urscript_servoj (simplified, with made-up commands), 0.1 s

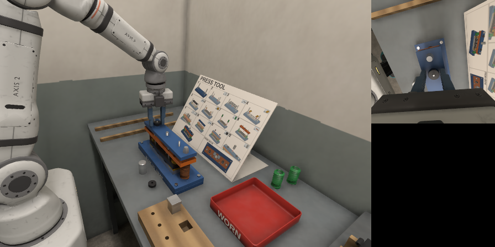R joints -17 11 114 0 55 114, 479 129 142, 0 0 -100, 99 -13 0, 33. Torso joints 410. Base. Camera 187 -529 490, 48 76 -44, 85 -52 4
servoj([-0.2979, 0.1876, 1.9908, 0.0010, 0.9580, 1.9983])
rq_move(178)
set_torso([0.410])
set_base([0.000, 0.000, 0.0000])

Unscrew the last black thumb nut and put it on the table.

servoj([-0.2951, 0.1862, 1.9933, 0.0076, 0.9534, 2.4889])
set_base([0.000, 0.000, -0.0001])
